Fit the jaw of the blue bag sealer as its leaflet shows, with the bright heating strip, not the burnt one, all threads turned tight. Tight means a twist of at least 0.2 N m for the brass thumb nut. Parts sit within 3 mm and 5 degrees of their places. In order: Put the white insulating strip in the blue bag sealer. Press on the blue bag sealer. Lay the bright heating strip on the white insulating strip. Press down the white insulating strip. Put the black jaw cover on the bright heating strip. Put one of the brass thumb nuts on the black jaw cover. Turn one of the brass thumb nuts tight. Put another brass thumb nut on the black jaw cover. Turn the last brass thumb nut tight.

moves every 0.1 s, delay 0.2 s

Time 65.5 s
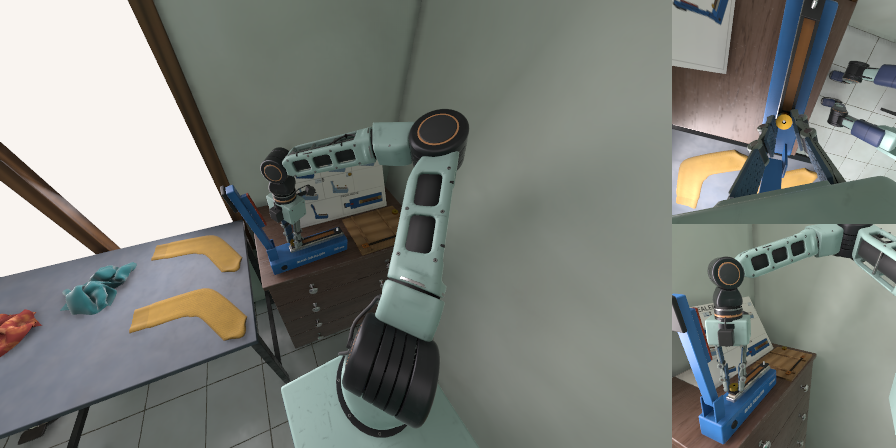C546 R464642370500600500573500432025e544547346

R498500500500553500500
R498500500500553500500
R498500501500552501500
R498500501500552501500
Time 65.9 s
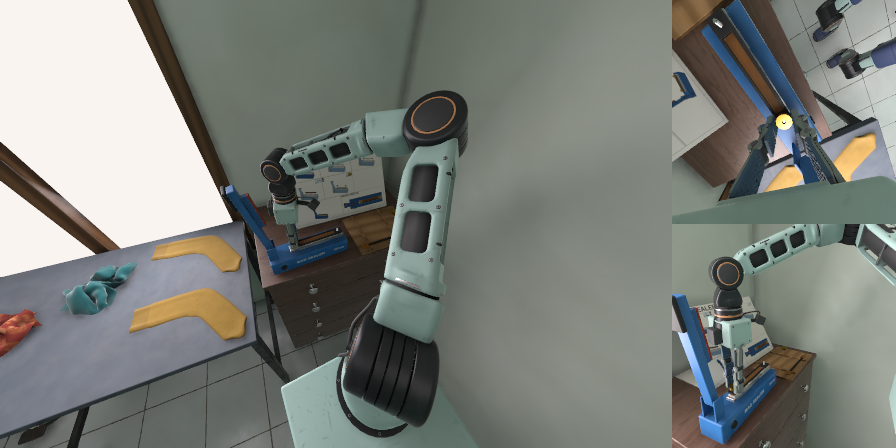C546 R464643370501600500502500400025e539539342

R498500501500553501500
R498500501500552501500
R498500501500553501500
R498500501500553500500
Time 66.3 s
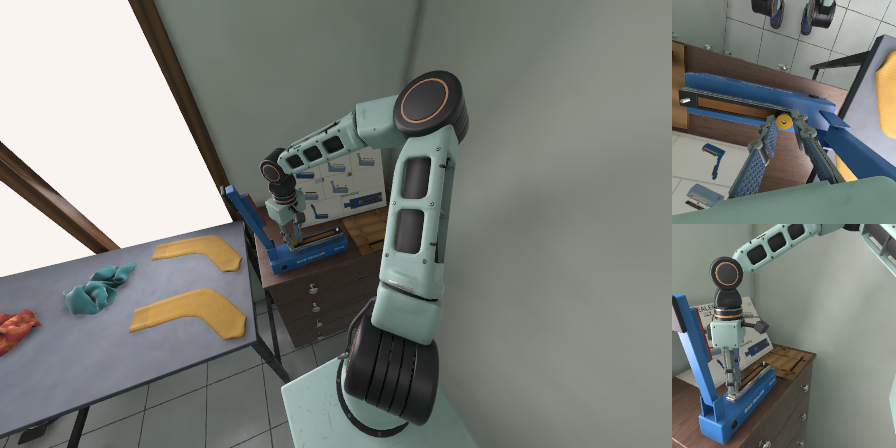C546 R464643370500600500430500429025e534532338

R498500501500552500500
R498500502501552501500e491492493
R499499502501549501500e496496497
R499499502501531501500
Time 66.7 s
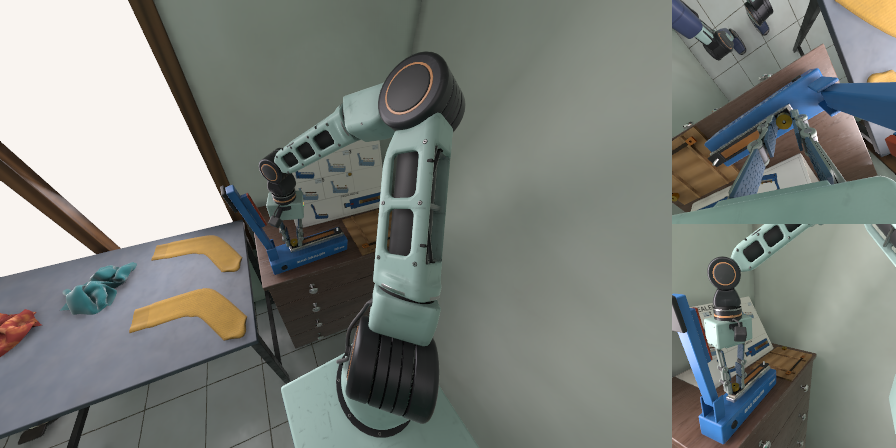C546 R463642370500600499400501501025e528526334

hold
hold
hold
R499499502500500500510
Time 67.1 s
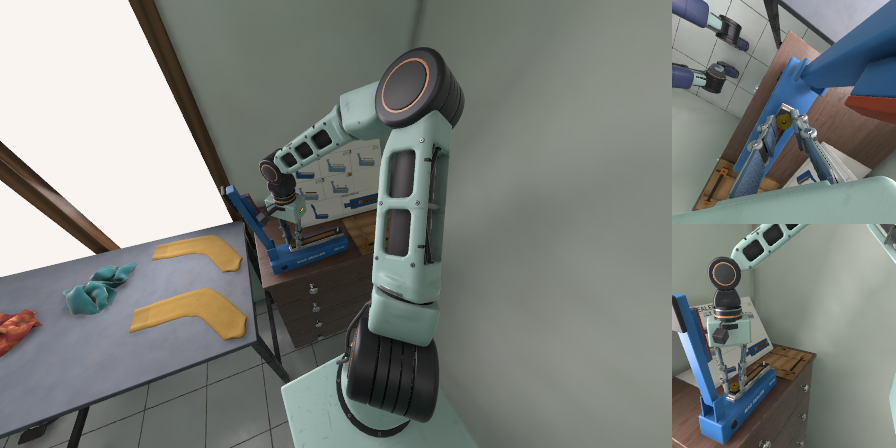C546 R464643370500600500407500538025e527524333

R499499502500500500508
hold
hold
R500501499500488500500
